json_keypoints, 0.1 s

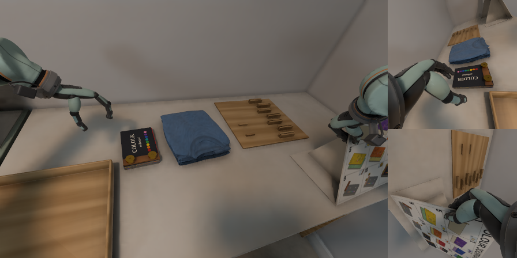R 353 -586 177, -41 -64 -65, 86 -5 -50, 0, tips 13 32 105, 18 43 106, 4 45 105. L 655 28 124, -31 -20 -93, -46 89 -4, 56, tips 13 -5 104, 18 -73 105, 3 -73 105. Base. Head -24 26. Camera 245 -39 453, 64 -37 -68, -39 -91 13
{"right": {"points": [402.3, -508.6, 254.5, 344.5, -585.4, 182.0, 361.7, -586.4, 172.0], "thumb": [12.7, 32.2, 104.6], "index": [18.4, 43.3, 105.9], "middle": [3.6, 44.9, 104.7]}, "left": {"points": [692.5, 52.0, 235.5, 637.7, 61.8, 122.7, 672.2, -5.3, 125.4], "thumb": [12.6, -5.1, 104.3], "index": [17.6, -73.1, 105.2], "middle": [3.4, -73.4, 105.4]}, "base": [0.0, 0.0, 0.000], "head": [-0.420, 0.455]}

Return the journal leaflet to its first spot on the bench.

{"right": {"points": [402.4, -508.5, 254.3, 344.6, -585.4, 181.8, 361.8, -586.3, 171.8], "thumb": [14.6, 47.4, 99.6], "index": [16.9, 30.8, 100.7], "middle": [3.4, 42.0, 103.2]}, "left": {"points": [692.7, 52.2, 235.3, 637.9, 61.9, 122.5, 672.3, -5.1, 125.2], "thumb": [12.4, -4.8, 104.3], "index": [17.5, -73.3, 105.2], "middle": [3.9, -72.9, 104.8]}, "head": [-0.421, 0.454]}
